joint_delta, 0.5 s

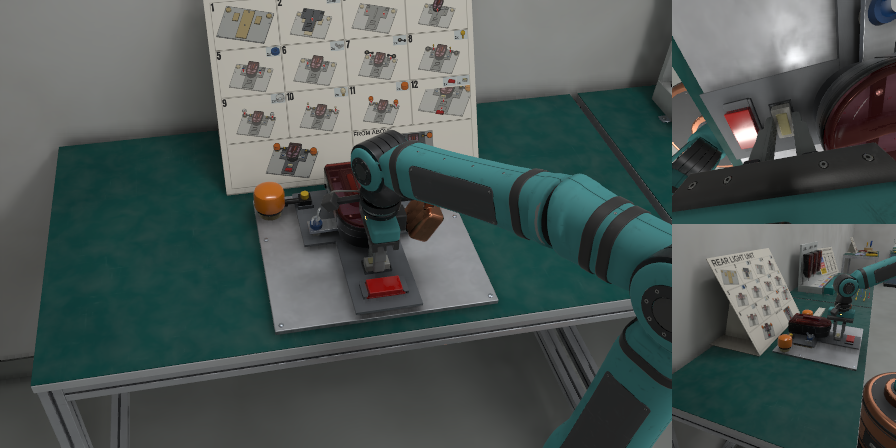R joints -24 -11 123 0 68 116, 478 184 45, 0 0 -100, 100 -5 0, 23. Base. Camera -447 483 1035, 71 -17 -68, -23 -97 1

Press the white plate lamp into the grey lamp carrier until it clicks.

R500498501499498501515 B500500500
